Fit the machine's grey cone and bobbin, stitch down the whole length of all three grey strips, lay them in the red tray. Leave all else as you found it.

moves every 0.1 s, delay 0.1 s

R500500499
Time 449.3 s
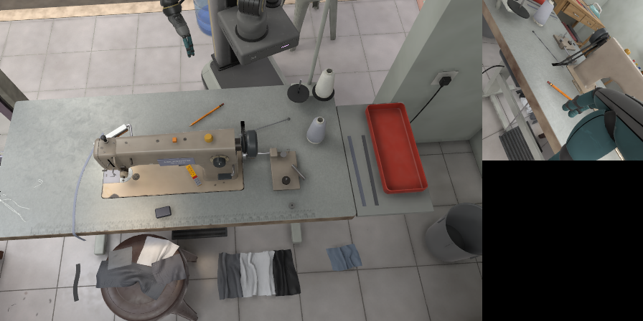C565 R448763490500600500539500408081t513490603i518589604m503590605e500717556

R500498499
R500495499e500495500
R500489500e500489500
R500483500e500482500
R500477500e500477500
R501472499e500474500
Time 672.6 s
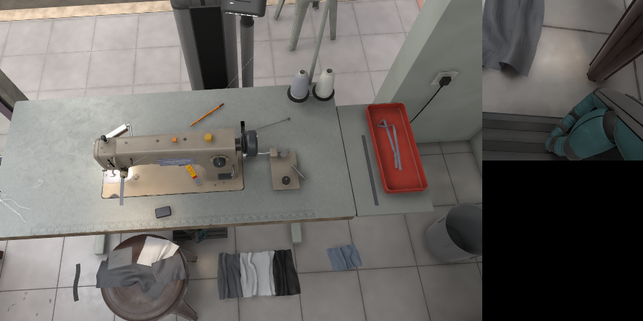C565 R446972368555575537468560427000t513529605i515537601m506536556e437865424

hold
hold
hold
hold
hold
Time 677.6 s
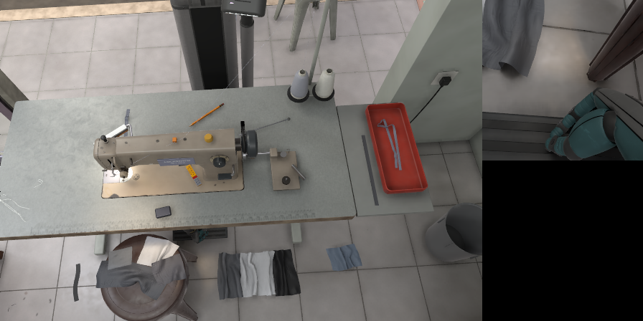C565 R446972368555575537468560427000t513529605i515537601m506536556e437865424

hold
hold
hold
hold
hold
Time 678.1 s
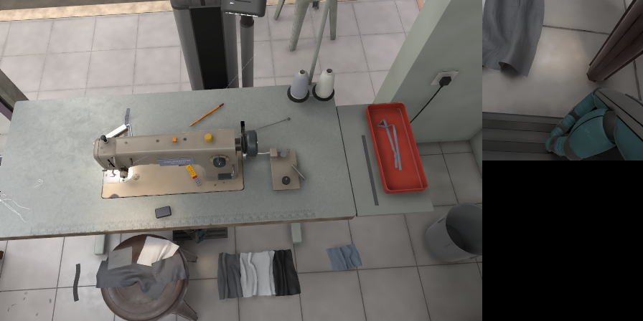C565 R446972368555575537468560427000t513529605i515537601m506536556e437865424

hold
hold
hold
hold
R502495505m500501499
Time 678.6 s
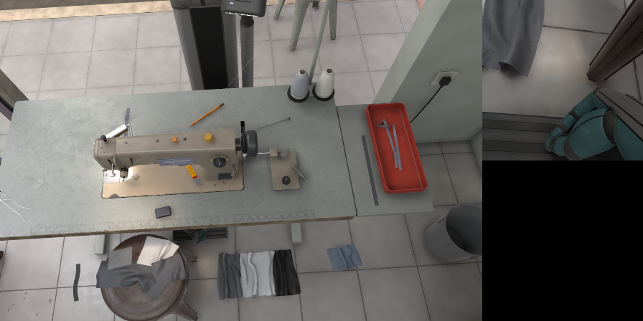C565 R446972368555575537468560427000t513529605i515537601m506536556e437865424

R502481505t500504498i498509503m500500501
R499462505499500499500t500497499i498515504m500500502
R495449505497500498500t500493500i498519504m500500506
R483440504493499495500t500492500i498518503e466448518
R472437505490499491500i499510501m500500504
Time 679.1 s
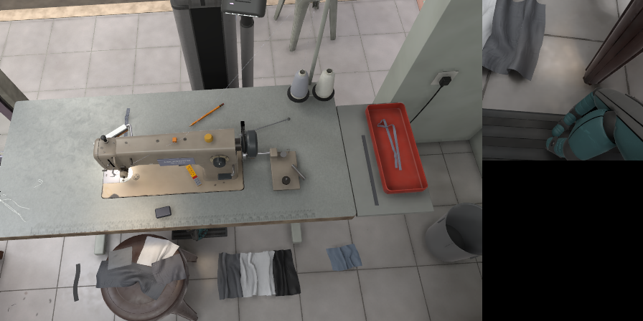C565 R446960370556575535468559426005t513526604i514551605m506537559e430847425

R463439506487499489500i499503500
R459441507485499487500m500500501
R457443507484498487500
R457444507484498486500
R457444507484498487500
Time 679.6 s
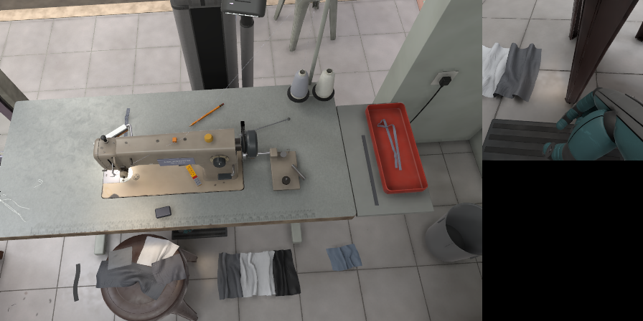C565 R432936372566572523477548416012t513522604i512557605m506537562e414837440

R457444507484499486500
R457444507484499487500
R457445507484499486500
R457447511485500486500
R456449517485501486500t500499500i500501500
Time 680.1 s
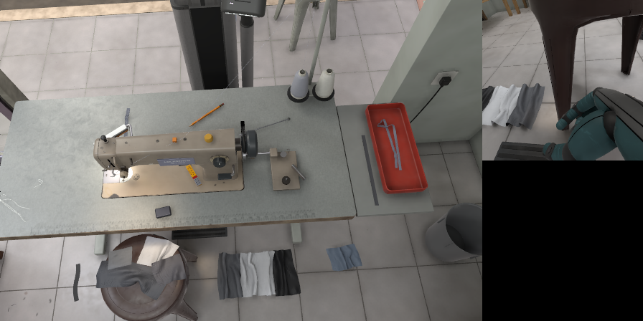C565 R414912374578562508486530406013t513522604i512557605m506537562e404836457

R455453526486504486500
R455459534486506487500
R457466543488509487500
R459472549489510487500
R462478555491512487500
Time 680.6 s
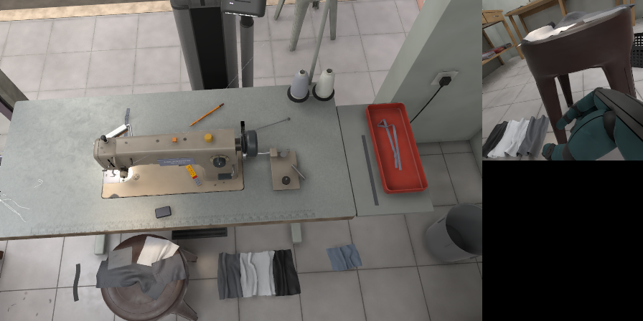C565 R396892385588547492484512402014t513521604i513558605m506537562e400837472

R463482558492513488500
R465485558493513489500e503505548
R467487555493512490500
R474490545494510492500
R481492533496507494500
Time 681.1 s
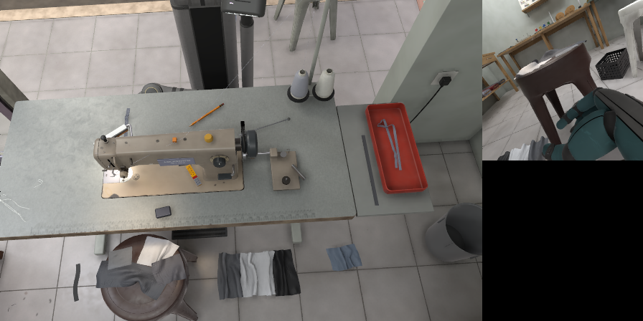C565 R380883408591529470467504406014t513521604i513558605m506537562e400839492

R490495519498504496500
hold
hold
hold
hold
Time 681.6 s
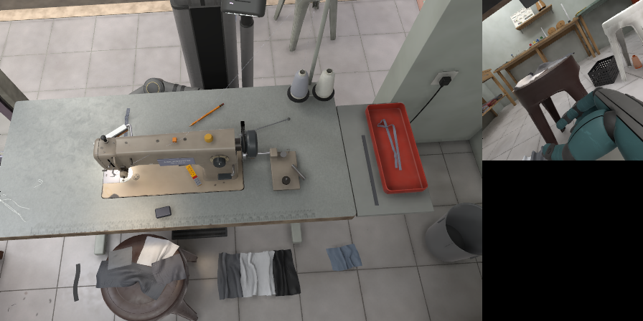C565 R375881417590522463461503408014t513521604i513558605m506537562e401840498

hold
R500500499
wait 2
R500500499 B497500500
B488499500
B474499501
B459498501
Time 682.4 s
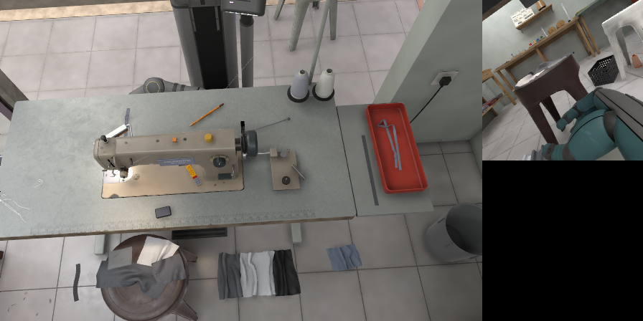C565 R375881419590522463461503408014t513521604i513558605m506537562e401840499

B448498501
B439497501
R500500500 B434497502
B432497502
B435498502
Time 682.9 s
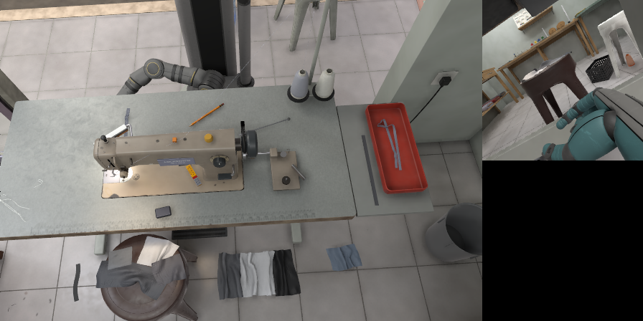C565 R372881447590522463462503408014t513521604i513558605m506537562e399840525

B440498501
B448498501
B459498501
B473499501
B487500500
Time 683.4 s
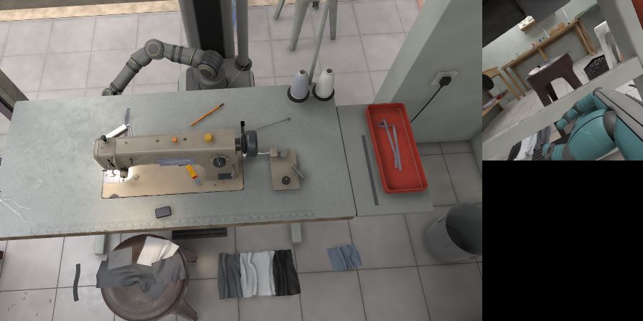C565 R371881473590522463462503408014t513521604i513558605m506537562e396840553

hold
hold
hold
hold
hold
R500498499
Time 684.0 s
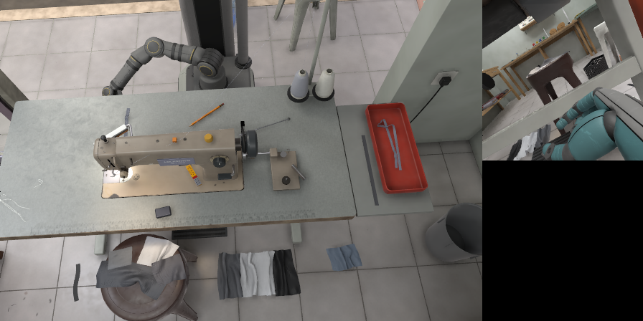C565 R371881475590522464462503408014t513521604i513558605m506537562e396840556

R500494499e500494500
R500488499e500488500
R500481500e500481500
R500477500e500477500
R501471500e500472500
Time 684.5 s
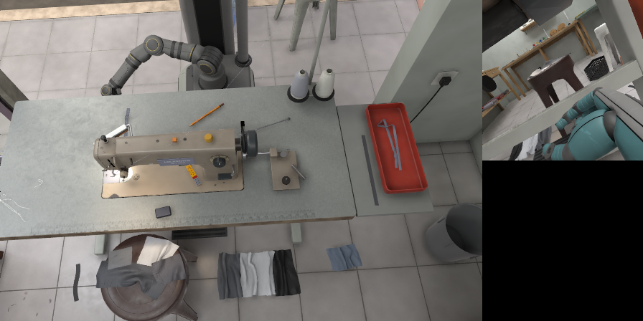C565 R370877475590522464462503408014t513521604i513558605m506537562e396837556

R501467500e501469501
R501470500e501472501
R500474500e500476500
R500478499e500478500
R500475499e500475500
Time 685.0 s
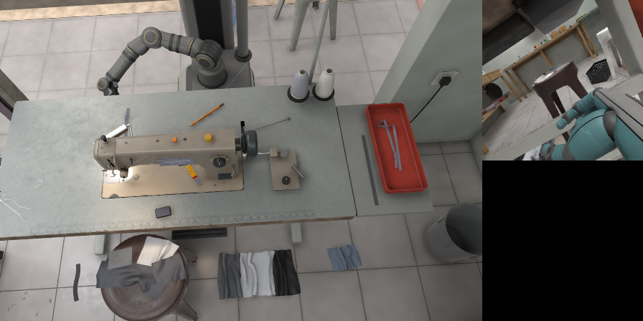C565 R371865475590522463462503408014t513521604i513558605m506537562e396825556

R500473499e500473500
R500472500e500472500
R500472500e500472500
R501472500e500472500
R500475499e500474500
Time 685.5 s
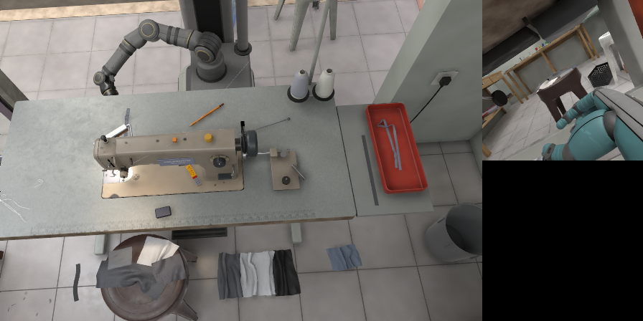C565 R371853475590522464462503408014t513521604i513558605m506537562e396814556

R500473499e500473500
R500472499e500473500
R501472500e500473500
R501477500e500477500
R500479500e500479500
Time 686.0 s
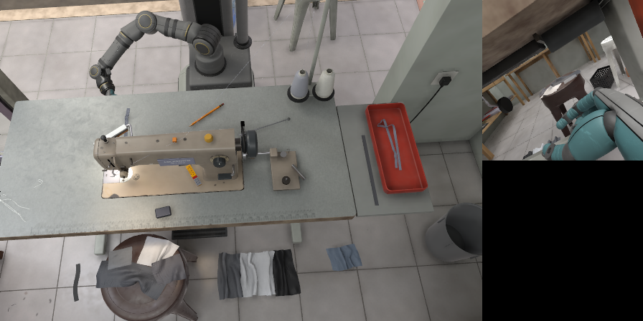C565 R371842475590522464462503408014t513521604i513558605m506537562e396802556

R500478499e500478500
R500476499e500476500
R501475499e500474500
R500473500e500474500
R500474500e500475500
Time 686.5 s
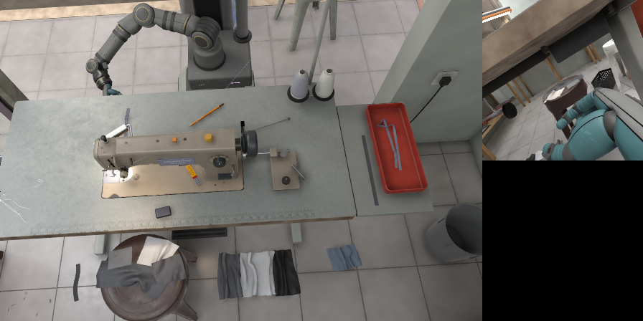C565 R371832475590522464462503408014t513521604i513558605m506537562e396792556

R500475500e500476500
R500477499e500477500
R501479499e499478499
R501483499e499480499
R501489499
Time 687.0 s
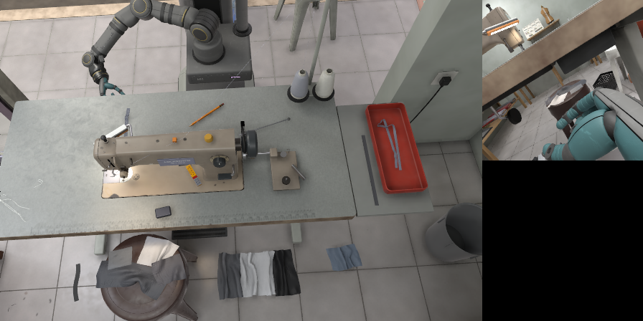C565 R371822475590522464462503408014t513521604i513558605m506537562e396782556

hold
R500498500
hold
hold
R500499499
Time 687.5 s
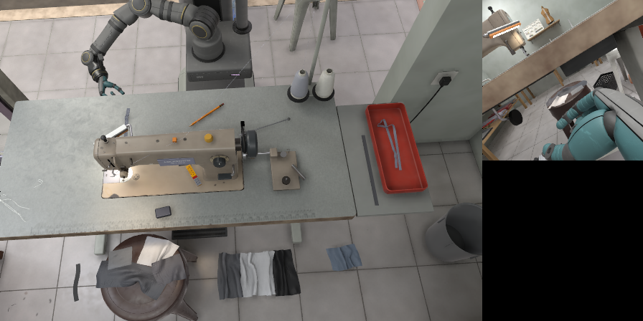C565 R371820475590522464462503408014t513521604i513558605m506537562e396778556

hold
R500499499
R500496499e500496500
R500492500e500491500
R500486500e500485500
R501481500e500480500
R501475499e500476500
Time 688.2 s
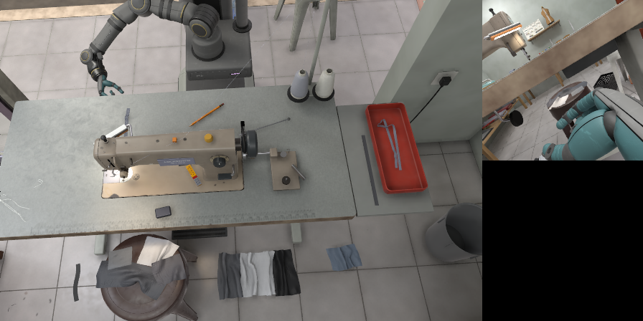C565 R370817475590522464462503408014t513521604i513558605m506537562e396776556

R501469499e501472501
R500470499e501473501
R500471499e501474501
R500475499e500476500
R500475500e500475500
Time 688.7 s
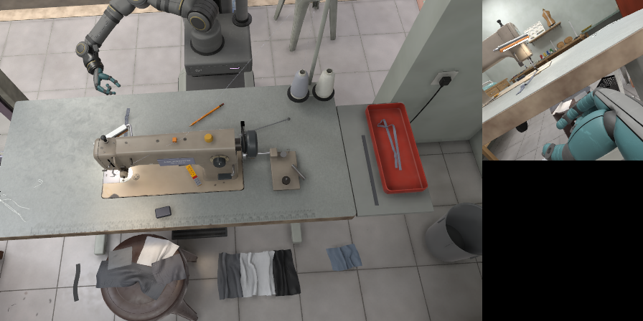C565 R371806475590522463462503408014t513521604i513558605m506537562e396765556

R501475500e500474500
R501475500e500475500
R501477499e500477500
R500478499e500478500
R500476499e500476500
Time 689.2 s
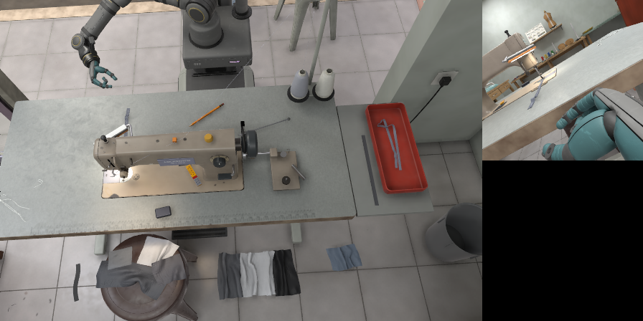C565 R371795475590522464462503408014t513521604i513558605m506537562e396754556

R500475499e500475500
R500473499e500473500
R501472499e500473500
R501473499e500474500
R501475499e500476500
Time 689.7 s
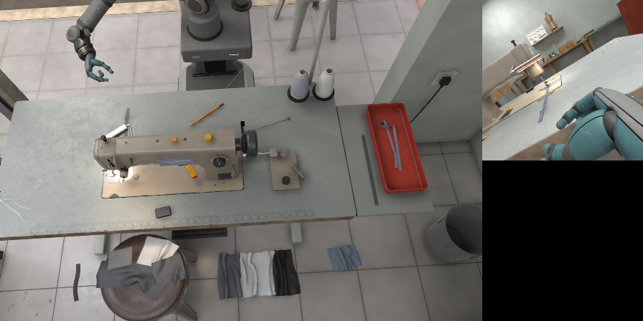C565 R370784475590522464462503408014t513521604i513558605m506537562e396744556

R500477500e500477500
R500478500e500477500
R500476500e500476500
R501477499e500476500
R500475499e500476500
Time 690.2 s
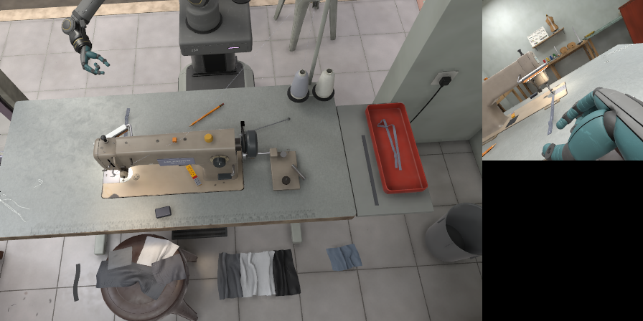C565 R371774475590522464462503408014t513521604i513558605m506537562e396733556

R501476499e500476500
R500476499e500477500
R501477499e500477500
R500477499e500477500
R500480499e499478499
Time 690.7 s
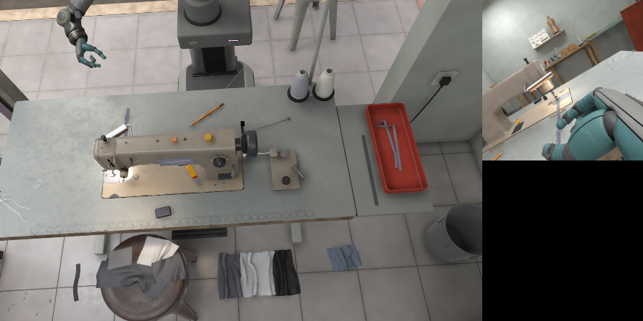C565 R371764475590522464462503408014t513521604i513558605m506537562e396723556

R500484499e499482499
R501490499
hold
hold
hold
